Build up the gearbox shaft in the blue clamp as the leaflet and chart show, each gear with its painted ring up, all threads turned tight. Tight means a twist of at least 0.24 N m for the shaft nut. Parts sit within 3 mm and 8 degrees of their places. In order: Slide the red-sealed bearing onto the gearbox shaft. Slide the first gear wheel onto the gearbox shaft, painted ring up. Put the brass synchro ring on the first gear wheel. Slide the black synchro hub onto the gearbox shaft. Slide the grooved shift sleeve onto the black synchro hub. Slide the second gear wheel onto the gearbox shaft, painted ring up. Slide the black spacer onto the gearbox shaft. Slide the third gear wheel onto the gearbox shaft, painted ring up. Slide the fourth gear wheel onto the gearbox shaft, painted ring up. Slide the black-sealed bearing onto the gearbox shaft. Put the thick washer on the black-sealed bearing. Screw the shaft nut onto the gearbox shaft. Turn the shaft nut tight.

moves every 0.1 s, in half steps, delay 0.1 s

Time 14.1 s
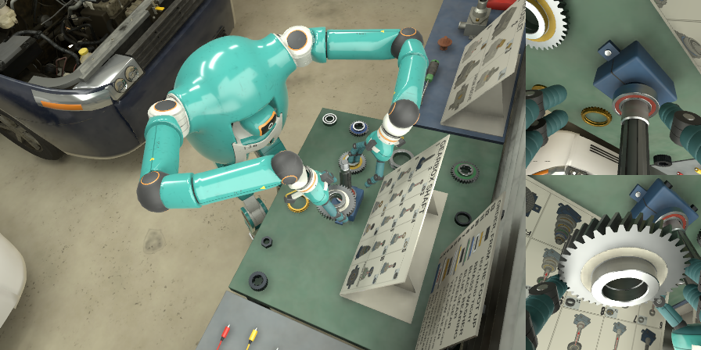C553 R508718390543589513479496598097t500452651i512565648m488567647e408671379 L528743430456590492534509406076t500547645i512454647m488454647e570696508

R542448536500496500500e551476524 L503508553498466501500
R532458528e536482518 L500508556499466498500
R520476520e527492512 L495514559500466500500
R510484510e515496506 L496512554500472500500
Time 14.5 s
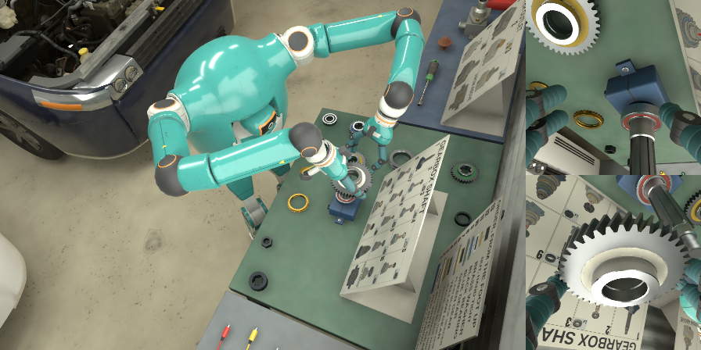C553 R518706398542590514476496597097t500452651i512565648m488567647e421665385 L530745443461590479559507420076t500547645i512454647m488454647e570689531

R502490503e504498502 L496510544500480500500
Re500498500 L497508525500488500500
L499502508
hold
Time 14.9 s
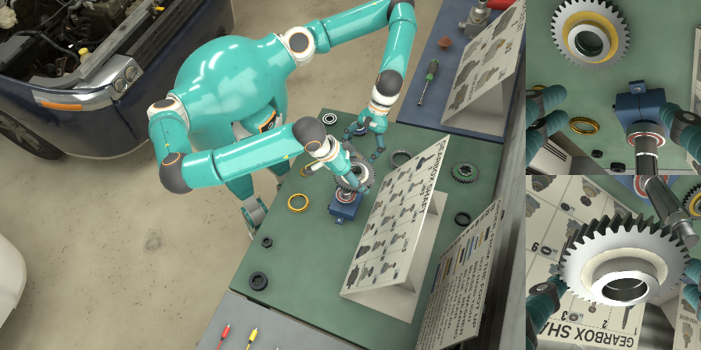C553 R519705399543589514476496597097t500452651i512565648m488567647e421665385 L529747451464589473570507429076t500547645i512454647m488454647e568685538

hold
R496496511
R491496527 L498500501
R486498544499498498500
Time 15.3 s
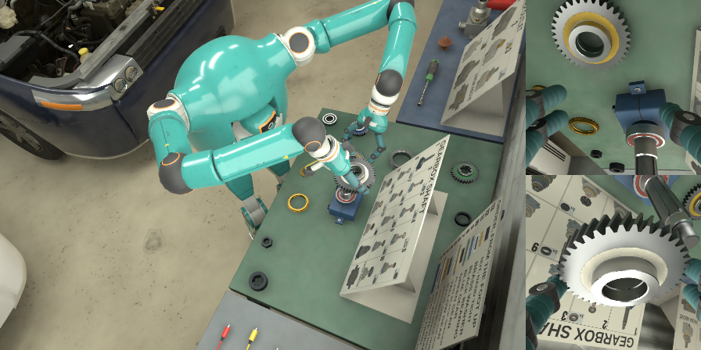C553 R519705400543589514476496597097t500452651i512565648m488567647e421665385 L529747450464589474570507429076t500547645i512454647m488454647e568685538

R481500557
R481508560499500498500
R482514552
R487522535
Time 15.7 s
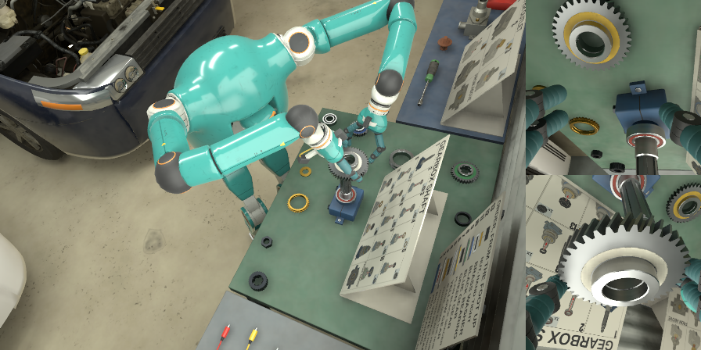C553 R516706411544589513475498597096t500452651i512565648m488567647e419664385 L529747451464589474570507428076t500547645i512454647m488454647e568685538

R493530518500500500500
R498536504
R500540500
R498536501
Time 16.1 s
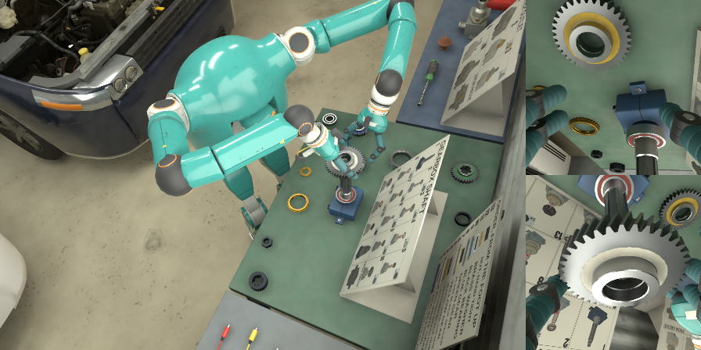C553 R515714416544589512476499597096t500452651i512565647m488567647e419666384 L529747451464589474570507428076t500547645i512454647m488454647e568685538

R497528500
R497524500
R498532501
R498544501
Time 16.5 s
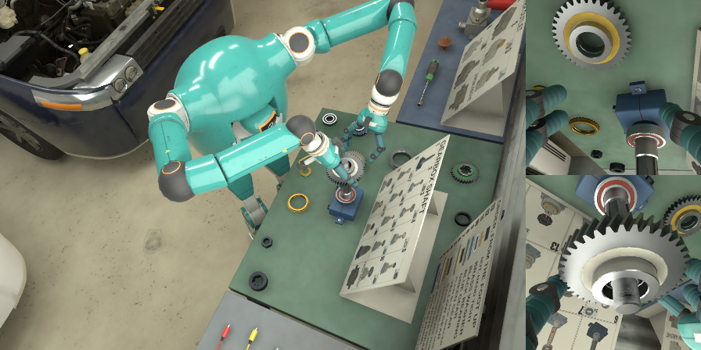C553 R515721416544589512476499597096t500452651i512565647m488567647e419670382 L529747451464589474570507428076t500547645i512454647m488454647e568685538

R500554500
R498560501
R498562501
R498554501
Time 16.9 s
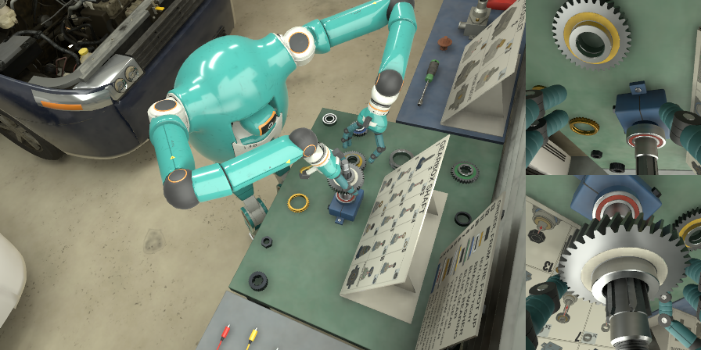C553 R515734416544589512476499597096t500452651i512565647m488567647e420677381 L529747450464589474570507428076t500547645i512454647m488454647e568685538

R497542500
R497532500
R498524501
R498522501
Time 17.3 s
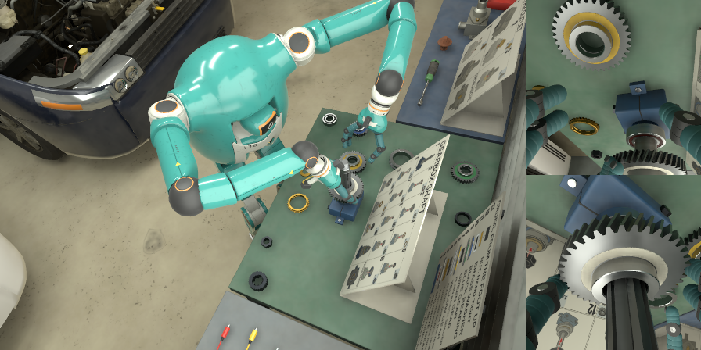C553 R515745416544589512476498597096t500452651i512565647m488567647e421684380 L529747450464589474569507428076t500547645i512454647m488454647e568685538

R498524501
R498522501
R498516501
R498508501
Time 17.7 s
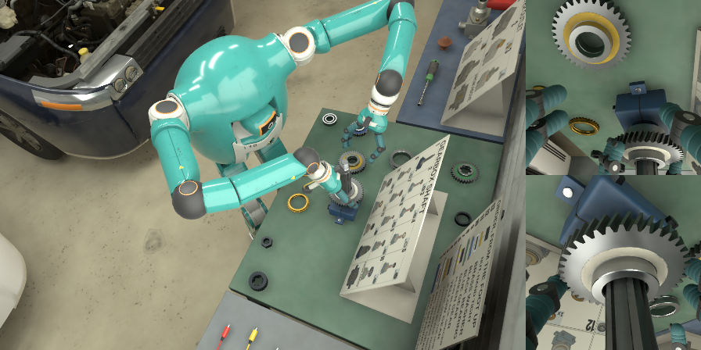C553 R515751416544589512475499597096t500452651i512565647m488567647e422687380 L529747450464589474570507428076t500547645i512454647m488454647e568685538

hold
hold
R498502501t500516500i500480503 Lt500497500i500503500m500503500
R497502500t500505500i500493501 Lt500495500i500504500m500504500
R497500500t500499500i500501500m500501500 Lt500498500i500502500m500502500
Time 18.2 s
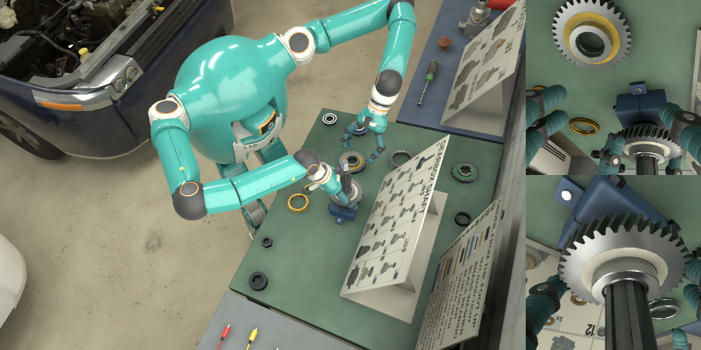C553 R515752416544589512476499597097t500452651i512565647m488567647e422687380 L529747451464589474570507428075t500546645i512454647m488455647e568685538

R496496498t500498500i500502500m500503500 L497498500t500493500i500507500m500507500
R485484494t500497501i500503501m500504500 L478494497t500501500i500500499m500500499
R471470485500502500500t500496501i500504501m500505500 L451492492
R448468469500506500500t500485498i500505500m500504500 L421490485i500497500m500497500
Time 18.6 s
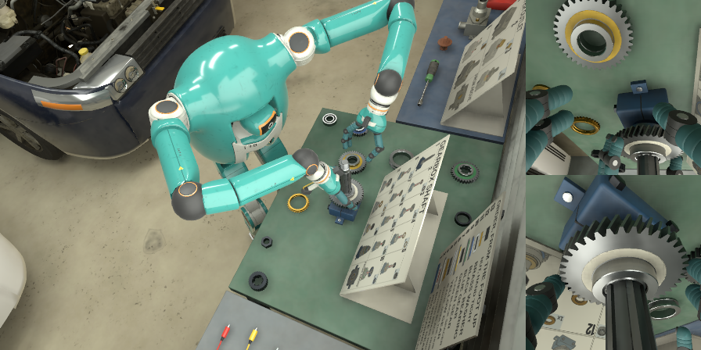C553 R514750415544589512476499597102t500449651i512568647m488570647e420686380 L527746450464589474570507428064t500541645i512460647m488460647e569685538

R429472453501512502500t500482496m500502500 L401490480
R419484444504514502500t500483495i500502499e407484481 L395494472
R419494441503514500500t500489496e403486486 L395502465
R421504440501516502500t500494497e408492492 L400514455
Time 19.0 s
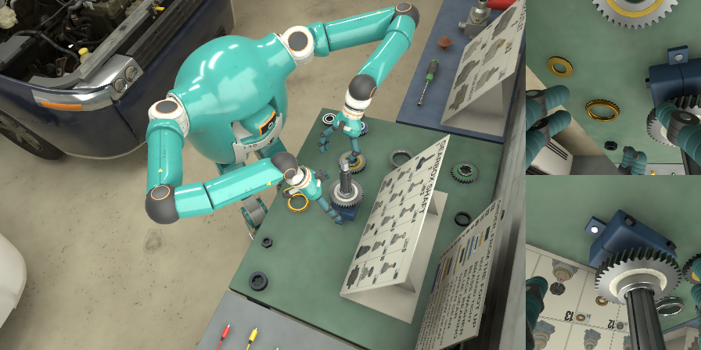C553 R500744407545589510483498599123t500432649i512572647m488574646e404682376 L508745446464589473570507428070t500544645i512457647m488457647e571691524

R421508440501518502500e408496498 L410524448
R421512437504518502500e410496504 L423538438
R421516437504518502500 L437546435500502500500
R424518437503520500500 L457546444
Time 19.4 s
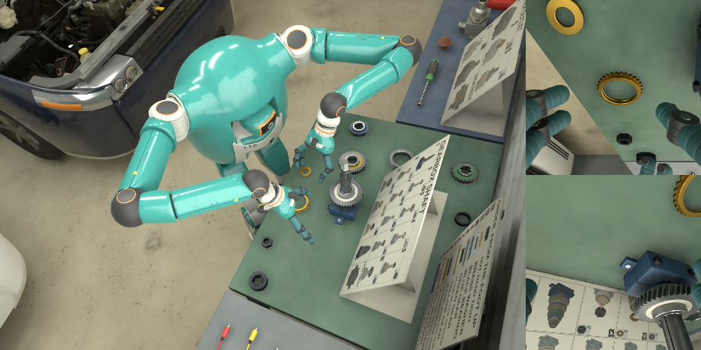C553 R480746392545589505497495600126t500427646i512573647m488573646e379681376 L486751434464589474569507428071t500544645i512457647m488457647e565704493

R424520437503520500500 L477538460
R424520437501518502500 L490520480e491510479
R424522437501518502500 L498506494
R426522436503518500500
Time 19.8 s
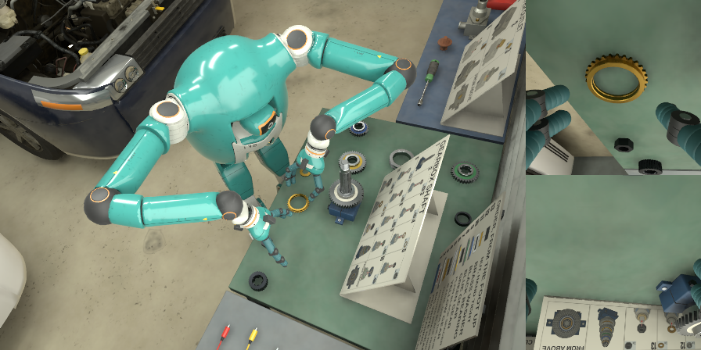C553 R465750380545589501510494599126t500427646i512573647m488573646e366681380 L481758427464590474569507428071t500544645i512457647m488457647e562708487

R426520436503518500500e441492528 L500498500
R426522436503516500500e448490527
R431522439501512502500e460492523
R444520453501508502500
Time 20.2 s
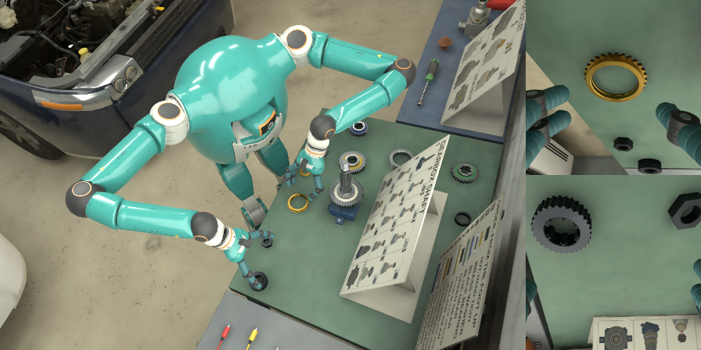C553 R448755367545589497523492597126t500427646i512573647m488573646e353680386 L481757426464589474569507428071t500544645i512457647m488457647e562707487

R462512466500506500500
R478506481500504500500
hold
hold
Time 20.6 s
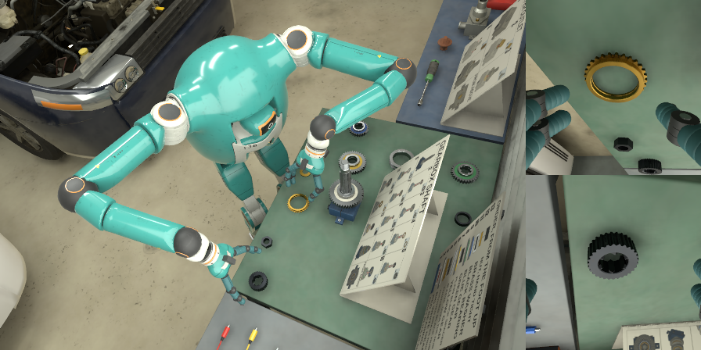C553 R439758360545589496527491596126t500427646i512573647m488573646e348680389 L481758427464589474569507428071t500544645i512457647m488457647e562707487

hold
L494520492
L486540485
L484546482498498501500
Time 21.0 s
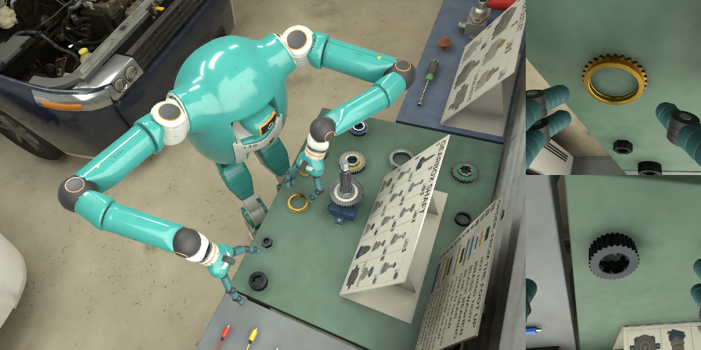C553 R439758360545589496527491596126t500427646i512573647m488573646e348680389 L480761426464589474569507428071t500544645i512457647m488457647e562708487

L486540485
L488530491500500500500
L492518493
L498510497
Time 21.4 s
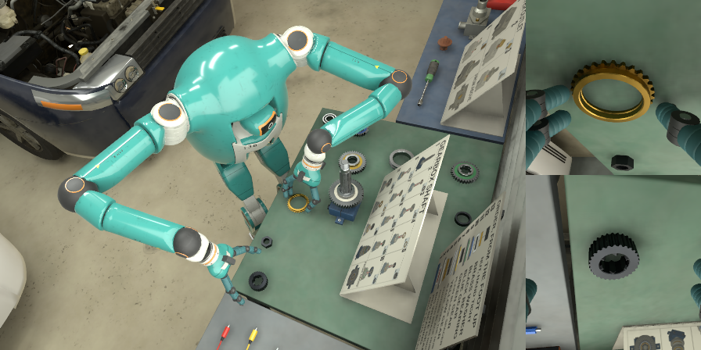C553 R439758360545589496527491596126t500427646i512573647m488573646e348680389 L477768423464589473569507428070t500544645i512457647m488457647e559715483

hold
hold
R502500499 Lt500497500i500514500
Lt500485500
Li500516499
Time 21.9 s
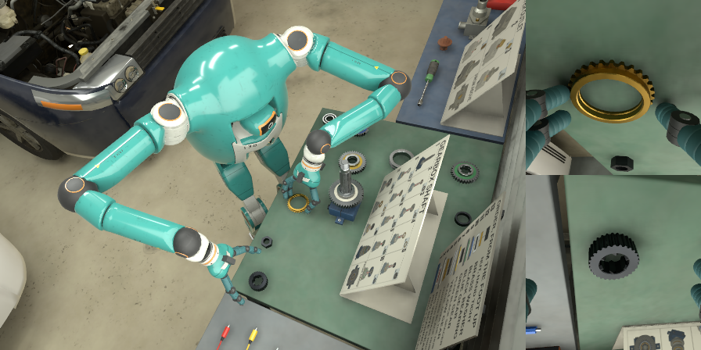C553 R439758360545589496527491596126t500427646i512573647m488573646e348680389 L477768422464589473569506428069t500544645i512458647m488457647e559715483

Li500517498
Li500518497
hold
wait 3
L501480502
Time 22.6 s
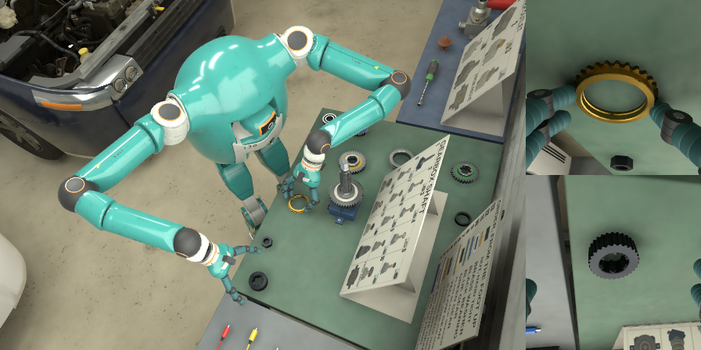C553 R439758359545589496527491596126t500427646i512573647m488573646e348680389 L477768422464589473569506428062t500539646i512463647m488457647e559715483

L506452501
L513418497501496502500e513444500
L523400497500494500500
L526390498500494500500t500489499
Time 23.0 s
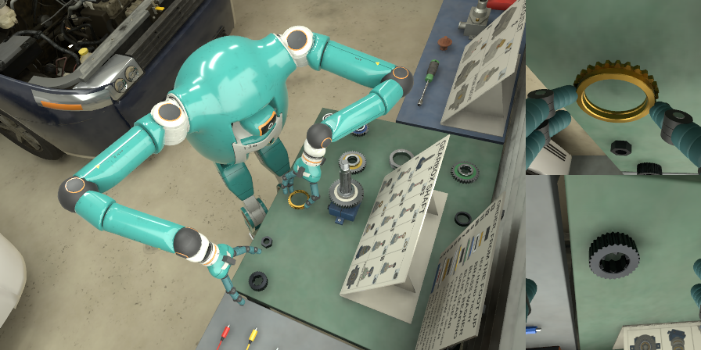C553 R439758359545589496527491596126t500427646i512573647m488573646e348680389 L479759422464589473570507429062t500539646i512463647m488457647e560709483

L526390498500494500500
L528390497500492500500
L530392497500492500500
L535394496500492500500
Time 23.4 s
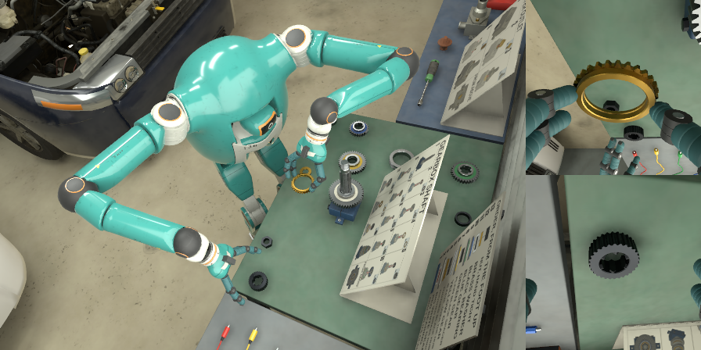C553 R439758359545589496527491596126t500427646i512573647m488573646e348680389 L485732422465589470574507434062t500539646i512463647m488457647e563692486

L541396494500492500500e502438519
L551402494501492502500
L562410493500494500500
L577438489502494499500
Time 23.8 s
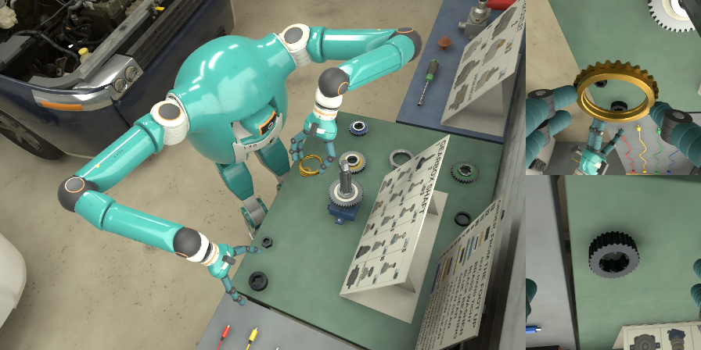C553 R439758359545589495527491596126t500427646i512573647m488573646e348680389 L493712421467589469578507438062t500539646i512463647m488457647e564683490

L584464488500494500500
L576500490500494500500
L558530493
L532554498
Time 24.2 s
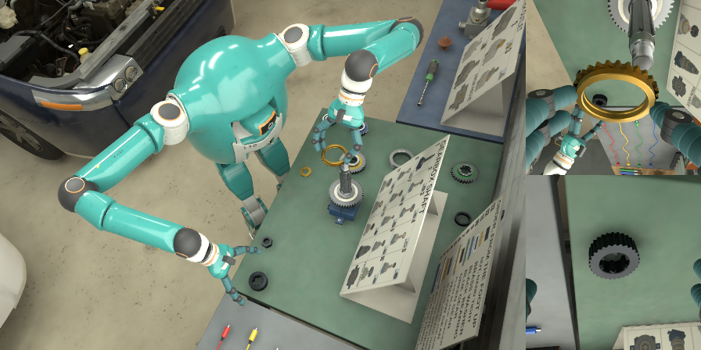C553 R439758359545589496527491596126t500427646i512573647m488573646e348680389 L511705418468589468581507441062t500539646i512463647m488457647e566682497

L510566500
L500572500
L500572500
L501574502
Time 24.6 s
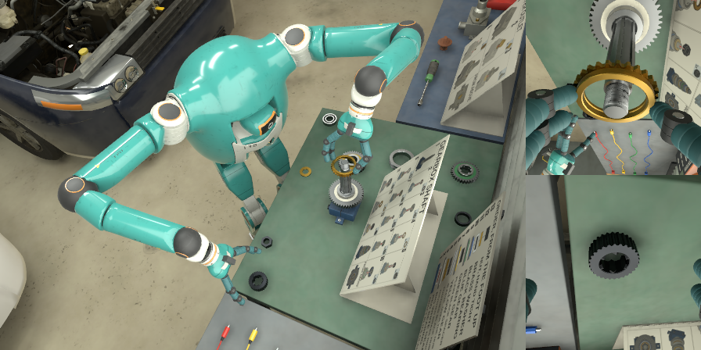C553 R439758359545589496527491596126t500427646i512573647m488573646e348680389 L514719418469589468581507441062t500539646i512463647m488457647e568689500

L498574501
L498572501
L500570500
L500564500
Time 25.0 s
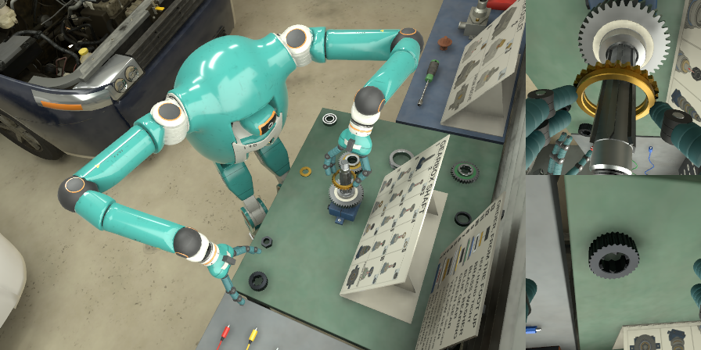C553 R439758359545589496527491596126t500427646i512573647m488573646e348680389 L514734418469589468581507441062t500539646i512463647m488457647e568694502

L498552501
L498528501
hold
L500500500
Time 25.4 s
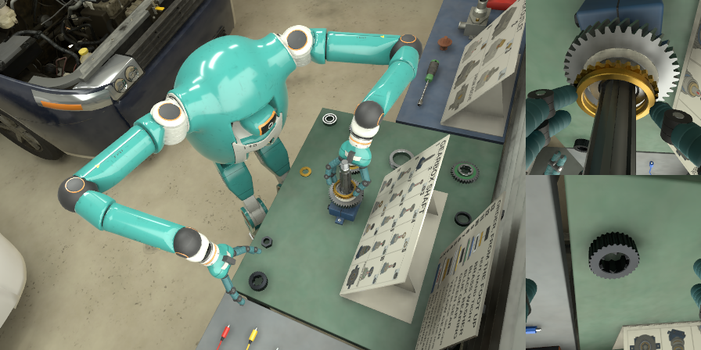C553 R439758359545589496527491596126t500427646i512573647m488573646e348680389 L514745418469589468581507441062t500539646i512463647m488457647e568700502

hold
R500504500t500504500i500496500m500495500
R510520500t500511500i500488500m500488500 L503500500498498501500
R517536499t500511500m500488500 L506504501496498501500
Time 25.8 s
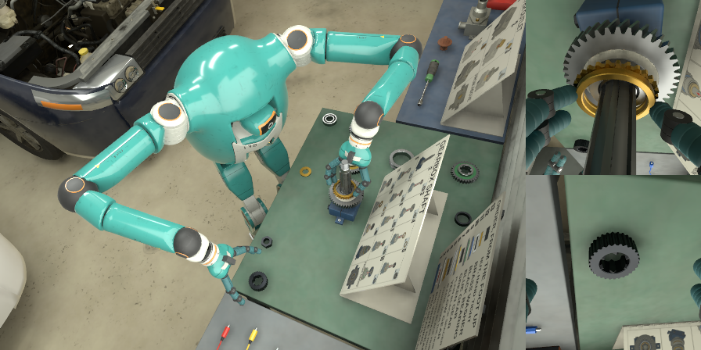C553 R439758359545589495527491596126t500427646i512572647m488572647e348680389 L514745418469589468581507441062t500539646i512463647m488457647e568700502

R520542500t500510499i500490499m500489499 L506510501
R519538498t500507500i500490500m500489500 L503514500
R514528499t500505500i500489500m500488500 L500514500
R509518498t500505500i500488500m500487500 L500512500
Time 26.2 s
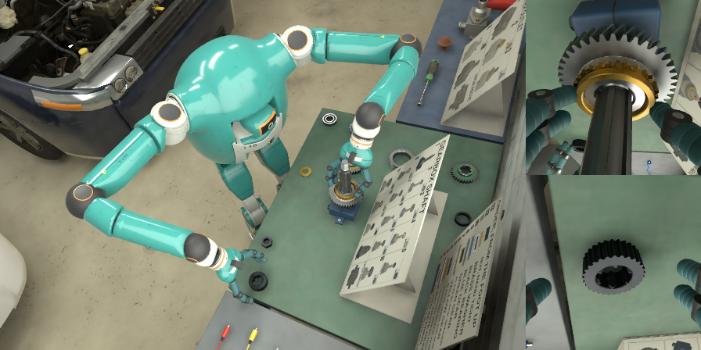C553 R443767359544590496527491596098t500441646i512556647m488556646e354685385 L515747418469588466581506442062t500539646i512463647m488457647e569701504

R504508499t500506500i500489500m500489500
Rt500507500i500496500m500495500
Rt500509500i500495500m500496500 L500502500
Rt500509500
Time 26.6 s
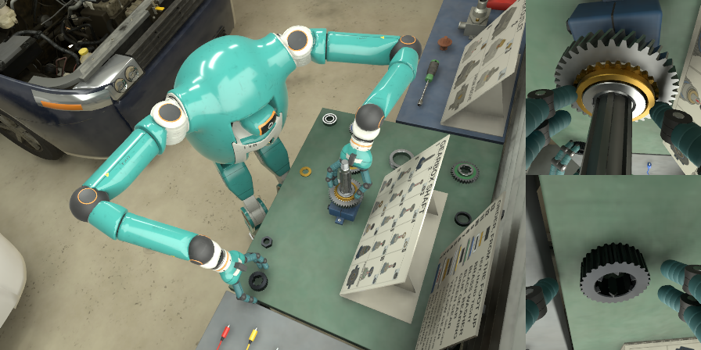C553 R444768359545589495527491596081t500447646i512546647m488545647e354685384 L515748418469588465581506442062t500539646i512463647m488457647e569702504

Rt500501500m500496500
Rt500509499i500489499m500489499
Rt500502500i500499500m500499500
Rt500508500i500493500m500502500
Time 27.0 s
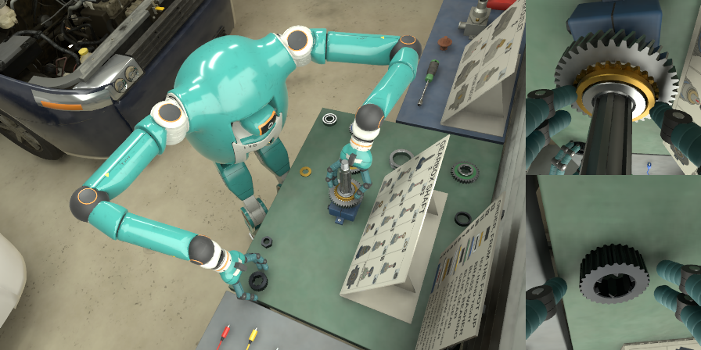C553 R444769359545589495527491596066t500455646i512539646m488538646e354685384 L515748418469588465581506442062t500539646i512463647m488457647e569702504

Rt500511500i500488501
hold
Ri500487500
Rt500505500i500486499
